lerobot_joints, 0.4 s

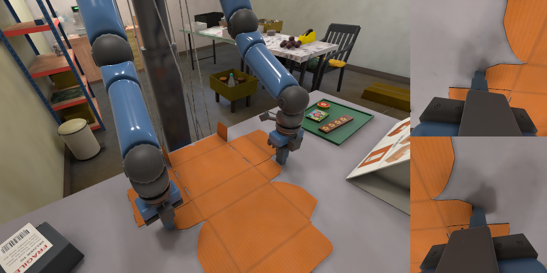R joints 7 33 37 0 -71 -12, 594 -280 12, 0 0 -100, 9 -100 0, 0. L joints -10 35 35 0 -70 5, 593 128 12, 0 1 -100, -9 -100 -1, 0. Torso joints 792. Base. Camera 891 -288 495, -71 34 -61, 49 87 -9
{"right_j1.pos": 7.1, "right_j2.pos": 33.4, "right_j3.pos": 37.5, "right_j4.pos": -0.2, "right_j5.pos": -70.8, "right_j6.pos": -12.5, "right_grip.pos": 0, "left_j1.pos": -9.9, "left_j2.pos": 34.5, "left_j3.pos": 35.5, "left_j4.pos": -0.5, "left_j5.pos": -70.2, "left_j6.pos": 5.2, "left_grip.pos": 0, "t1.pos": 792.4, "forward.pos": 0.0, "left.pos": 0.0, "turn_left.pos": 0.0}

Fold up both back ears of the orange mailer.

{"right_j1.pos": 6.1, "right_j2.pos": 32.6, "right_j3.pos": 38.8, "right_j4.pos": 0.0, "right_j5.pos": -71.1, "right_j6.pos": -11.5, "right_grip.pos": 0, "left_j1.pos": -11.1, "left_j2.pos": 34.6, "left_j3.pos": 35.0, "left_j4.pos": -0.3, "left_j5.pos": -69.3, "left_j6.pos": 6.4, "left_grip.pos": 0, "t1.pos": 791.9, "forward.pos": 0.0, "left.pos": -0.1, "turn_left.pos": 0.0}
